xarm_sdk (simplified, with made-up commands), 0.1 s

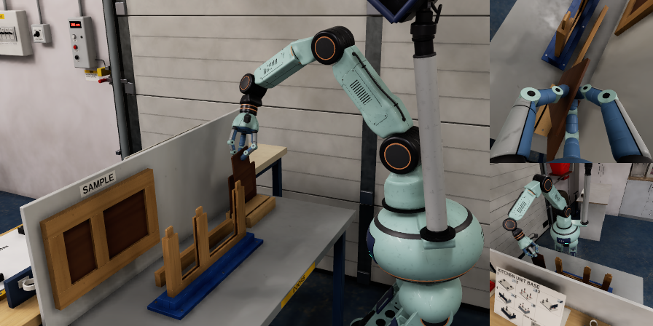R 497 -115 261, 13 50 -86, 95 -30 -3, 0, tips 0 -12 143, 5 4 141, -5 4 142. Base. Camera 135 1544 839, 19 -92 -33, -98 -19 -4
arm.set_servo_cartesian([496.9, -114.5, 261.1, -177.8, -30.9, 71.1])
arm.set_gripper_position(3)
arm.move_thumb(0.0, -11.5, 143.0)
arm.move_index(4.6, 4.5, 141.2)
arm.move_middle(-5.1, 4.3, 141.6)
base.move(0.0, 0.0, 0.0)

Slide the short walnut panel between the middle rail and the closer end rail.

arm.set_servo_cartesian([511.8, -65.6, 283.1, -178.1, -30.3, 71.8])
arm.set_gripper_position(183)
arm.move_thumb(0.0, 14.9, 124.2)
arm.move_index(-23.9, -13.8, 112.2)
arm.move_middle(23.9, -13.9, 111.6)
base.move(-0.2, 0.1, 0.0)
